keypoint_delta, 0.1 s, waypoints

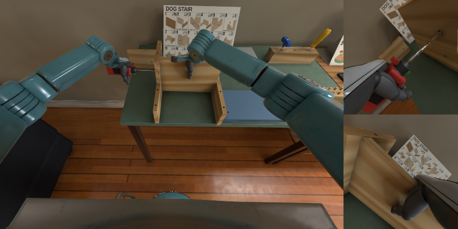R 81 431 524, -1 100 2, 5 -2 100, 11, tips 15 23 124, 21 49 125, 4 50 125. L -215 469 528, 1 100 -7, -7 -7 -100, 0, tips 20 -24 126, 20 -37 102, 5 -34 91. Base. Camera 1366, 0 83 56, 100 0 0

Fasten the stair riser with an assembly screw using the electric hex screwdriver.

R493503499502499508501500486t506545480i496470481m501483489 L514498497495501508496499508t505483498i499507495m499507484 B500501500
